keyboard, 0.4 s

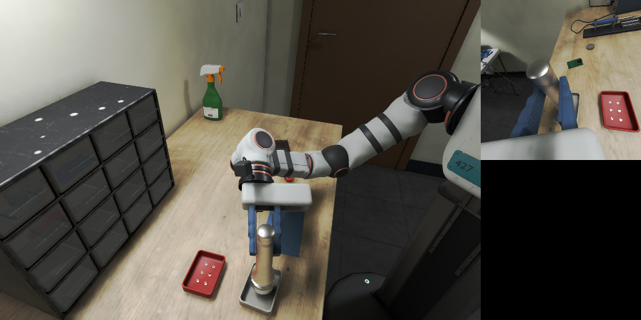R 26 398 282, -3 39 -92, -100 0 3, 29. Camera 534, 0 59 80, 100 0 0

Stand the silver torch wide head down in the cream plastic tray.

> a1 f17 x29
